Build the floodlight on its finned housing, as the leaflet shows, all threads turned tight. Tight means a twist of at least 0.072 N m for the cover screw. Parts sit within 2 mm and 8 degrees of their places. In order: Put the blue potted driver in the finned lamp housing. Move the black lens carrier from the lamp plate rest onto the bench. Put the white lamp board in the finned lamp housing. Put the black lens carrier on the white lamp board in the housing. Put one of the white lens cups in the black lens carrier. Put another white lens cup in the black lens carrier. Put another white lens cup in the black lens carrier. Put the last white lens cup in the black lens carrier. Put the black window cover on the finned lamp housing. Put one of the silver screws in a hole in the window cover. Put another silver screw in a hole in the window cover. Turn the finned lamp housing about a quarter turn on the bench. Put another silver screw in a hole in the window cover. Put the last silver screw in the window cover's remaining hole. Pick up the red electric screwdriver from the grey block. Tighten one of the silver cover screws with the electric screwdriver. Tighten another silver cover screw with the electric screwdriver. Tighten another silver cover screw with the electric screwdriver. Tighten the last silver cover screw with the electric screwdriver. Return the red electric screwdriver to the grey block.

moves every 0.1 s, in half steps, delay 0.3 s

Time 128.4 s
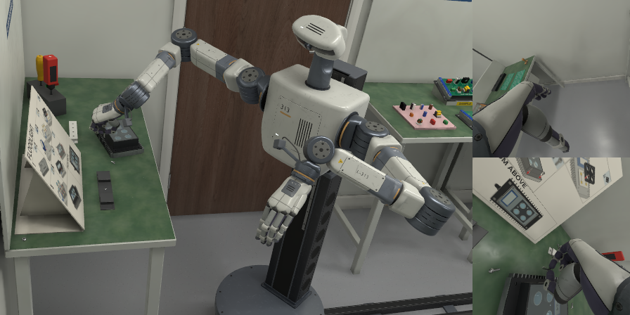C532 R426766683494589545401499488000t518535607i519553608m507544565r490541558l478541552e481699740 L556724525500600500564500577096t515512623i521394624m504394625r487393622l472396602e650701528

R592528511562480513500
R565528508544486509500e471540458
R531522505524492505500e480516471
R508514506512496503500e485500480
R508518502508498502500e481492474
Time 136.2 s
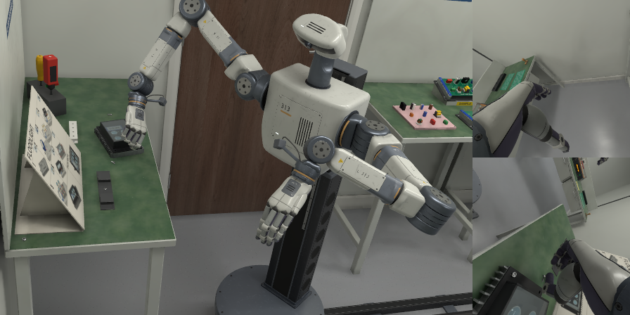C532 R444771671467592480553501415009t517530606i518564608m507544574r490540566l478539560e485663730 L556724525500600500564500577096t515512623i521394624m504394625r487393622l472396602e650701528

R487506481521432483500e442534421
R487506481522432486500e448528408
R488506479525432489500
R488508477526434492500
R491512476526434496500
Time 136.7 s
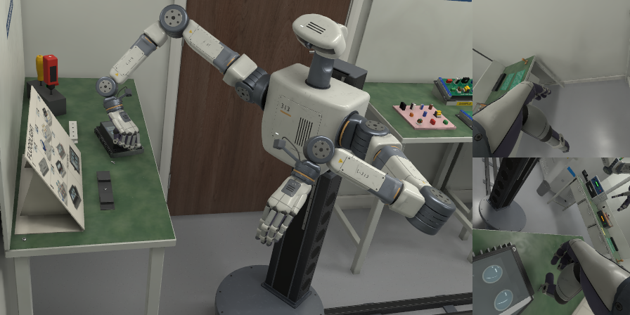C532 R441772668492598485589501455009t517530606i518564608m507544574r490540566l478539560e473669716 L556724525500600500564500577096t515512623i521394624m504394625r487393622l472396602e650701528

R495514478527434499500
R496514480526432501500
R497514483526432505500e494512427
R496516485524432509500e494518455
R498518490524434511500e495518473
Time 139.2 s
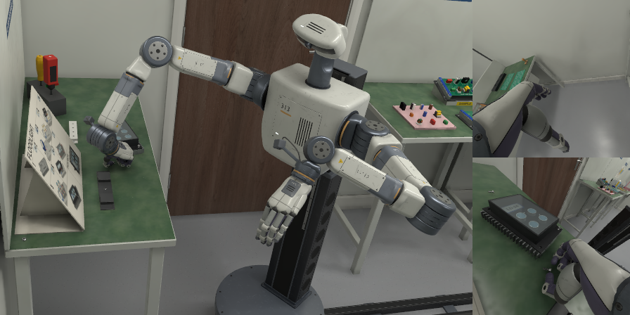C532 R434786665479595523573500569009t517530606i518564608m507544574r490540566l478539560e462681674 L556724525500600500564500577096t515512623i521394624m504394625r487393622l472396602e650701528

Ri500495500
Rt500502500i500495500
Rt500502500i501495500
Rt500499499i500499499
Rt501502498i501497498m500499498r500501498l501500498
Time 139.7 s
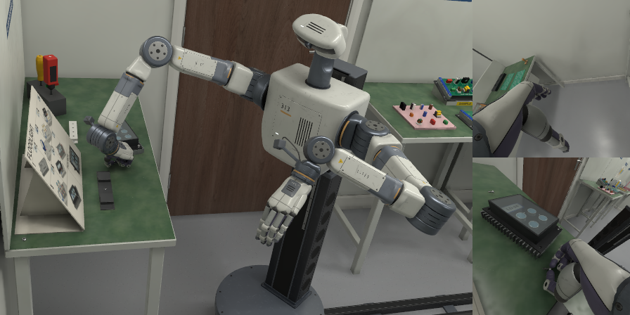C532 R434786664479595523573500569000t517535607i519556608m507544574r490540566l478539560e462681674 L556724525500600500564500577096t515512623i521394624m504394625r487393622l472396602e650701528

Rt501503497i501497497m500500497r500500497
Rt501504498m500500497r500500497l501500497
Rm500500497r500500497
Rm500500497r500500497l500500497
R500494500m500500497r500500497
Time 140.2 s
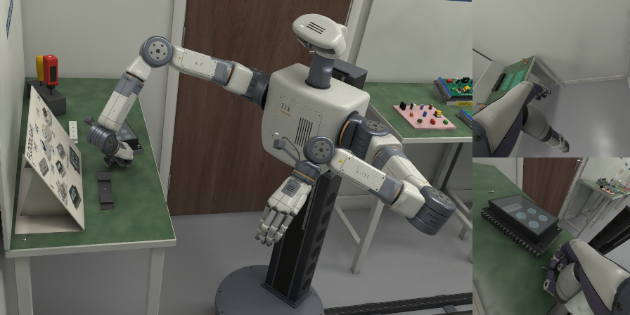C532 R434786664479595523573500569000t518535606i519554608m507544572r490540564l479539558e462681674 L556724525500600500564500577096t515512623i521394624m504394625r487393622l472396602e650701528

R500488500m500500497r500500497l500501498
R500482500
R500478500m500500497r500501498l500501498
R500474500
R500474500
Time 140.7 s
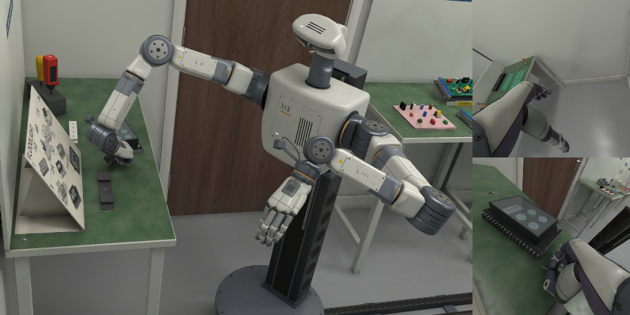C532 R434785664479595523573500569000t518535606i519554607m507544567r490540560l479540554e462680675 L556724525500600500564500577096t515512623i521394624m504394625r487393622l472396602e650701528

R500480500i500497499m500501499r500501499l500501499
hold
hold
hold
R497496501494520495500
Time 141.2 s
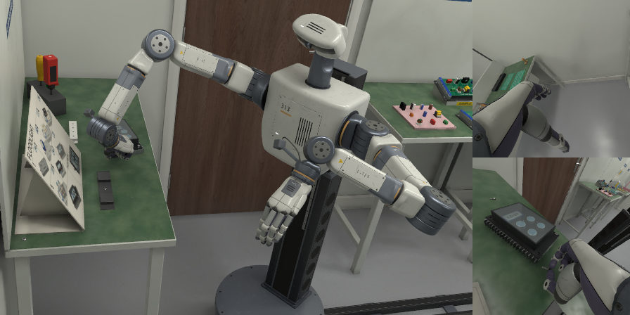C532 R434779664479595522573500569000t518535606i519554608m507544564r490541558l478541552e463677676 L556724525500600500564500577096t515512623i521394624m504394625r487393622l472396602e650701528

R497492503487540490500
R495488506482556487500
R496486509477564487500
R498484510474568490500
R499486511472568494500
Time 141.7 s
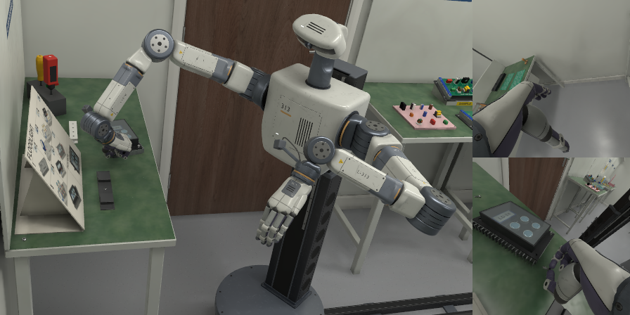C532 R434778665487597520584500555000t518536606i519554608m507545564r490542558l478541552e462678679 L556724525500600500564500577096t515512623i521394624m504394625r487393622l472396602e650701528

R500486513471568496500
R500486513471568500500
R500488515472566505500e532526627
R502488514473564505500i501496498r499501499e544548639
R504492511480548506500
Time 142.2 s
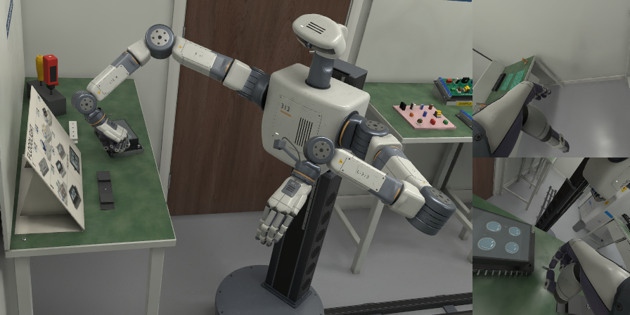C532 R434774667500600500600500499000t518536606i519554608m507545564r490542558l478541552e463682699 L556724525500600500564500577096t515512623i521394624m504394625r487393622l472396602e650701528

R504496506487532505500
R501498503491520505500e527536552
R500498500492518503500e521522536
R502496501494518504500
R503496503494518504500
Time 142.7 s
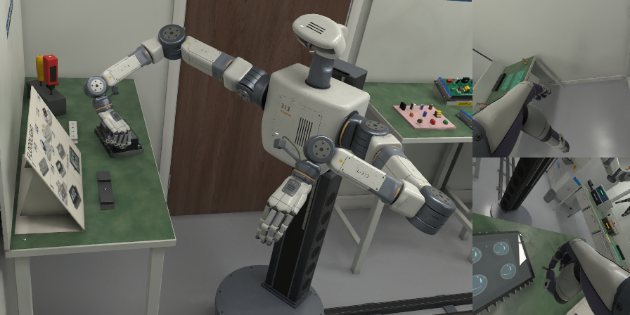C532 R434772669492598484590500457000t518535606i519554608m507545564r490542557l478541552e472692727 L556724525500600500564500577096t515512623i521394624m504394625r487393622l472396602e650701528

R502494505491520505500
R502494505487534509500
R503492508483552514500
R504492515483564518500
R507492519484568521500
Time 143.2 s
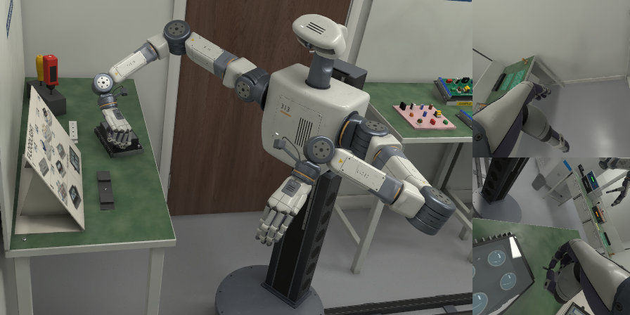C532 R435771669486597479582500443000t518535606i519554608m507545564r490542557l478541552e476689733 L556724525500600500564500577096t515512623i521394624m504394625r487393622l472396602e650701528

R506494516487568525500
R505496513488568527500
R503498512491568529500
R503500512496568529500
R504500511498568528500
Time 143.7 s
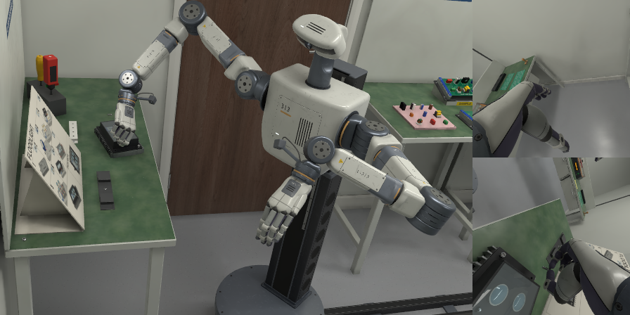C532 R435769672457588482539500408000t518535606i519554608m507545564r490542557l478541552e488672739 L556724525500600500564500577096t515512623i521394624m504394625r487393622l472396602e650701528

R503502508503568528500
R499504506506568529500
R495506506509568528500
R492506503511568529500
R491508505514568526500
